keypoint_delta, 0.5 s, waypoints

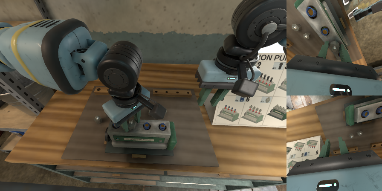R 188 267 218, 0 100 0, -100 0 4, 28. L -38 333 183, 1 100 0, -74 0 -67, 36. Base. Head 3 48. Camera 477, 0 74 67, 100 0 0

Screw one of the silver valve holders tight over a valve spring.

R500500500 L500499501524500525474500473
